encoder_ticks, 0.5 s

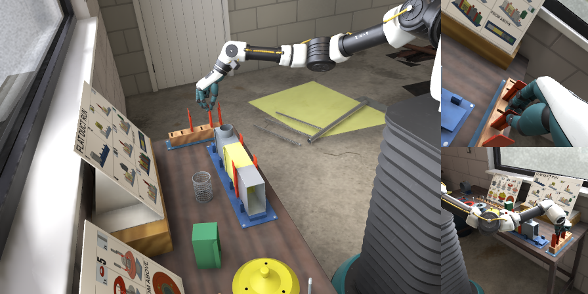R joints 31 54 60 67 -62 -21, 509 -624 909, 10 12 -99, 99 -9 9, 0, tips 15 41 124, 24 53 126, 6 54 125, -10 40 65, -21 39 58. Torso joints 353. Base. Camera 809 524 1521, -23 -80 -56, -94 34 -10
2399,2664,2727,2810,1346,1810,0,15,41,124,24,53,126,6,54,125,-10,40,65,-21,39,58,353,0,0,2048

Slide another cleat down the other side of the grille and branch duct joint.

2397,2683,2762,2813,1326,1841,0,21,79,102,18,32,115,5,36,114,-10,40,59,-20,39,55,353,0,0,2048
